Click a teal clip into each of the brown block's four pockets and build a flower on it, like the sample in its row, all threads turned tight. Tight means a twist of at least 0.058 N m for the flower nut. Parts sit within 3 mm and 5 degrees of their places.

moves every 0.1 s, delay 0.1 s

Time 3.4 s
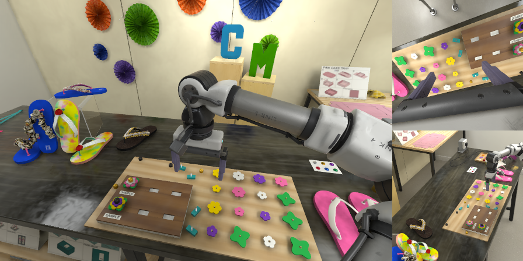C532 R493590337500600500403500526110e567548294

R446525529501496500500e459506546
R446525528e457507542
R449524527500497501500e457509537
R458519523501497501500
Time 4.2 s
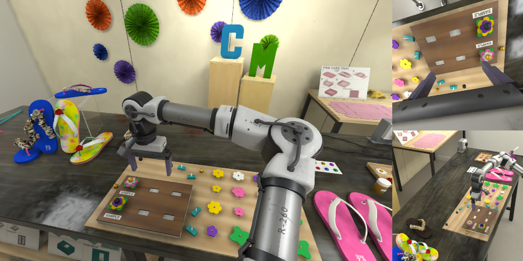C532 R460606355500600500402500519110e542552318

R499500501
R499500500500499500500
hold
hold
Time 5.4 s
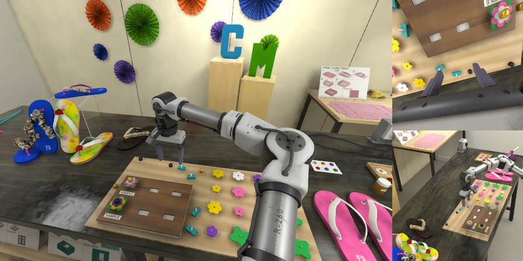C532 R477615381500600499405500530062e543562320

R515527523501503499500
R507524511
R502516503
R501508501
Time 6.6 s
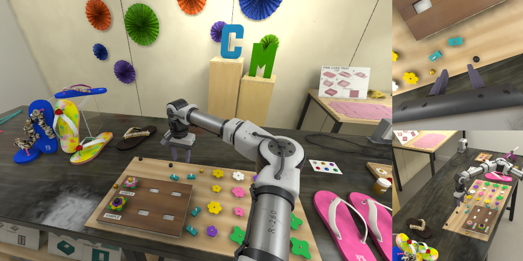C532 R482621388500600500406500534046e543563321

R484500469500505500500
R489512477
R494520487499502501500
R497519494
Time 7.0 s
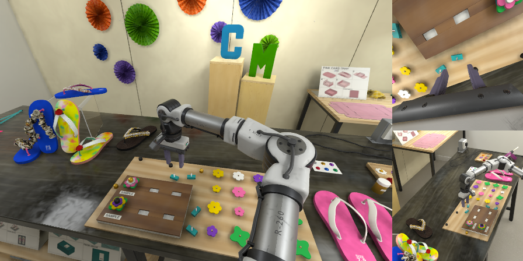C532 R476622377501600501408500539046e546563319

R499514498
R500507500
hold
R500501500
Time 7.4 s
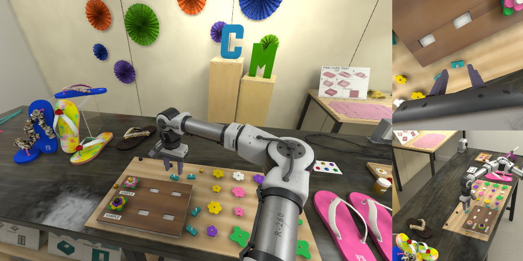C532 R476627376500600500408500540046e546565320

hold
R500500500
R500501500
R500507500500502500500
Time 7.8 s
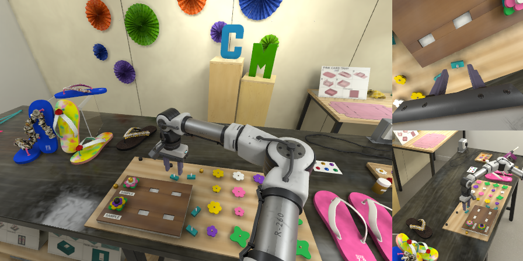C532 R476627376500600500408500540046e546565320

R499515499500503500500
R499518499500503500500
R500516499
R500510500
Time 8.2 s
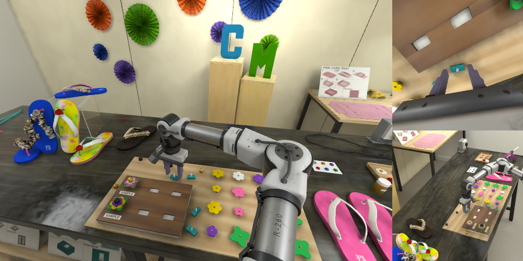C532 R475633375500600500410500543046e546568320

hold
R500500500
R500500500500500500460
R500500500500500500460
R500500500500500500460
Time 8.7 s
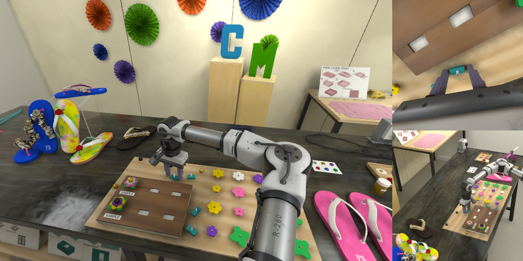C532 R475634376500600500410500543040e546569320

R500500500500499499460
hold
R500500500500500500500
hold
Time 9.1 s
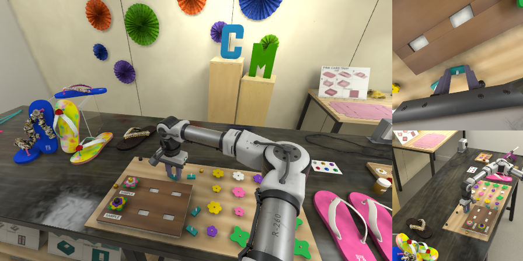C532 R475634376500600500410500543033e546569320

hold
hold
hold
R500487500
R498474498500499500500
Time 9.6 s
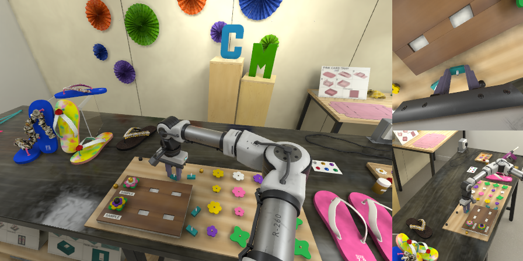C532 R475633375500600500410500543033e546568320

R491463490500496500500
R482462479500492500500
R472473469500488500500
R466489463500486500500
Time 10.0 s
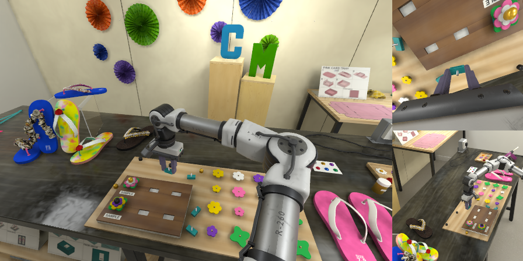C532 R469619368500600501406500533033e545561319

R470505468499488500500
R480514477499491500500
R490519487
R495518494500498500500
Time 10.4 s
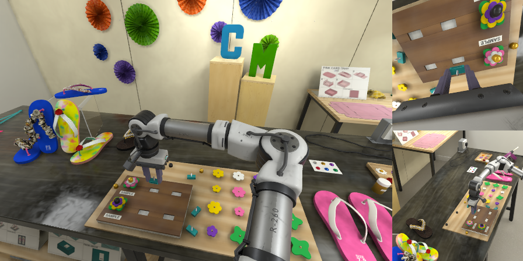C532 R459623357500600500402500520033e541562321

R498512499
R499507500
hold
hold
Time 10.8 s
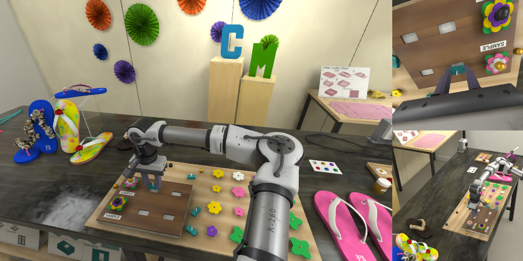C532 R459626357500600500402500519033e541564322

R501500500
hold
hold
hold
R499503499495500504500
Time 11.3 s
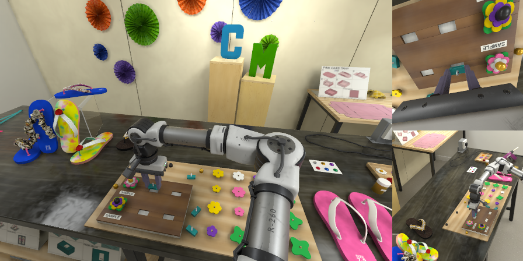C532 R459626357500600500402500519033e541564322

R499506499491499507500
R500507500492500507500
R500505500495500504500
R501503500
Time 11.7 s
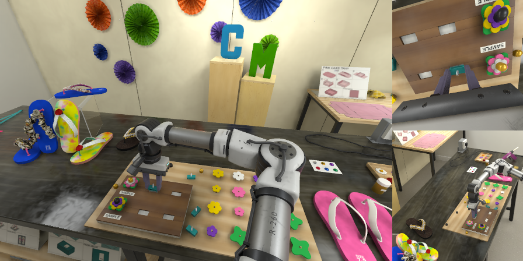C532 R459629357492599491402494520033e544569322

R502502501
R502502501503500497500
R500501500507500495500e496486499
R500501499508500494500
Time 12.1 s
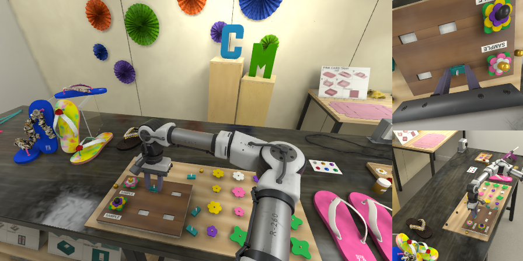C532 R459629357494600492402496519033e543567322

R499501499506500495500
R500501500504500497500
R500501500
hold
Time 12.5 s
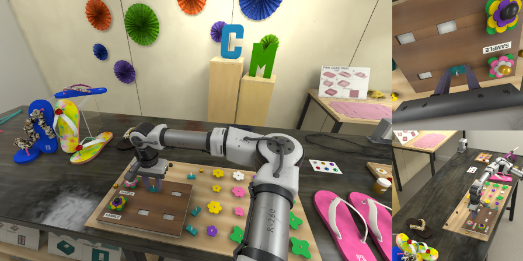C532 R459630357500600500402500519033e542564322

hold
R500503500
R500507500
R500510499
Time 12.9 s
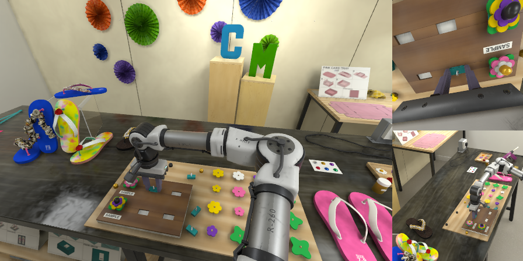C532 R459630357500600501402500519033e542564322

R500513499
R500509499
R500504499
R500500500
